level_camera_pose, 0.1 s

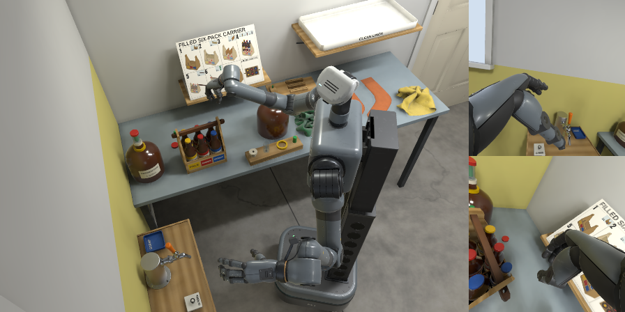R -168 1247 1385, -2 100 0, -76 -1 65, 26, tips 17 25 123, 25 68 125, 6 68 124, -13 40 66. L -53 1108 502, -59 55 59, 81 34 48, 96, tips 17 13 122, 29 -106 123, 6 -107 125, -18 -107 121. Base. Camera 1565, -4 77 63, 100 6 0
R458812596498600500424499565026t500500500i500500500m500500500r500500500 L487777375441555559581534548096t500500500i500500500m500500500r500500500 B500500500

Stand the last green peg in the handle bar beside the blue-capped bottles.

R469812605499600500424499565026m500500501r500500499
